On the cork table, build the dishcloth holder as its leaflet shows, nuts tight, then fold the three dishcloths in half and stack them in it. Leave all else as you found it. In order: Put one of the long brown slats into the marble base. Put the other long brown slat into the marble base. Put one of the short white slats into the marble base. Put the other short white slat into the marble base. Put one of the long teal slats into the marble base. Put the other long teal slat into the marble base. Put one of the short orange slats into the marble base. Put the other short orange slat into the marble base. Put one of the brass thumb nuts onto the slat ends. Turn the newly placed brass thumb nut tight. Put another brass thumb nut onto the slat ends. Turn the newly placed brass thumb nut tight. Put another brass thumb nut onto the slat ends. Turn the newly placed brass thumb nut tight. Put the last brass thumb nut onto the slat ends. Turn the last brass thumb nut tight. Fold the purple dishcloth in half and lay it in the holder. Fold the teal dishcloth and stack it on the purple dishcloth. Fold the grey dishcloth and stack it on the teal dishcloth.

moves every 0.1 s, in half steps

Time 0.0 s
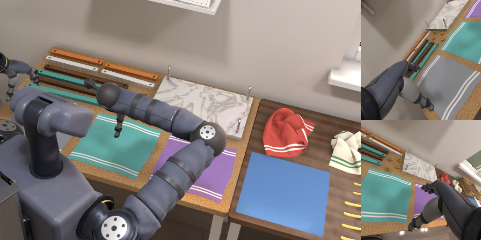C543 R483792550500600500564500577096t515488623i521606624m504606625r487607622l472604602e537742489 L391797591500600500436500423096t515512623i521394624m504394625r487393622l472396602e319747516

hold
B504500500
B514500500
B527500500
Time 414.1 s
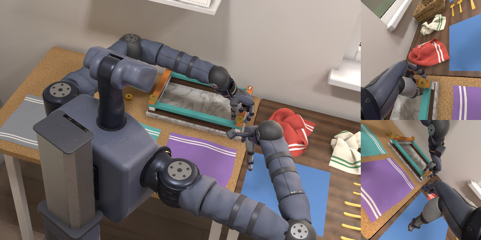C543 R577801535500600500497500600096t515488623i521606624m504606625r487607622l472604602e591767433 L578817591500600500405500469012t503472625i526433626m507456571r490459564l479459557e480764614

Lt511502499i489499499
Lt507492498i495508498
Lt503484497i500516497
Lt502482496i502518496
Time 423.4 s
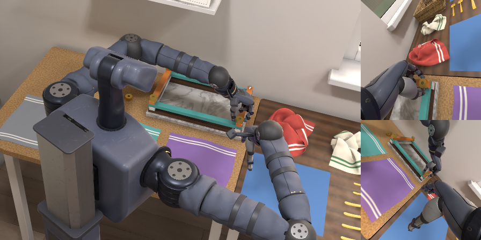C543 R577801535500600500497500600096t515488623i521606624m504606625r487607622l472604602e591767433 L578817591500600500405500468012t506472625i523434626m507456571r490459564l479459557e480764614

L500500500t498503499i501497499
Lt503504500i497497500
Lt507503500i493497500
L500498500t508502500i492498500
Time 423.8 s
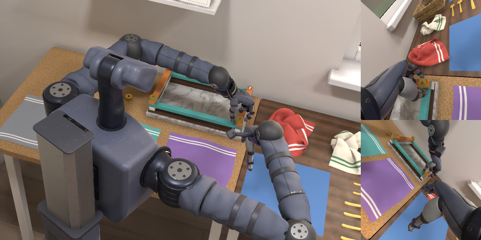C543 R577801535500600500497500600096t515488623i521606624m504606625r487607622l472604602e591767433 L578817591500600500405500469018t510476625i519430625m507456571r490459564l479459557e480764614

Lt506498499i494502499
Lt504491498i498509498
Lt502484497i501516497
Lt502482496i502517496
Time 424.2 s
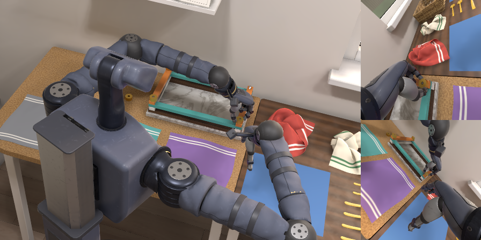C543 R577801535500600500497500600096t515488623i521606624m504606625r487607622l472604602e591767433 L578817591500600500405500469011t514472624i516435625m507456571r490459564l479459557e480764614

Lt498484496i502516496
hold
Lt498484496i503516496
L499500502
Lt498483496
Li503516495
hold
Lt498483495i503517494
hold
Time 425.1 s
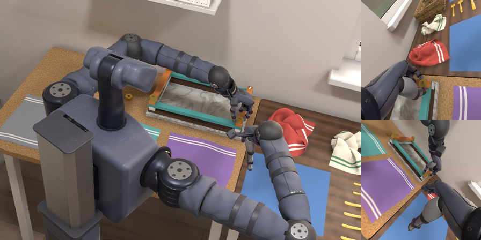C543 R577801535500600500497500600096t515488623i521606624m504606625r487607622l472604602e591767433 L578817591500600500405500468010t513471625i518436626m507456571r490459564l479459557e480764614

Lt495502500i503498500
Lt494504500i503495500
Lt495505500
Lt499504500i499497500
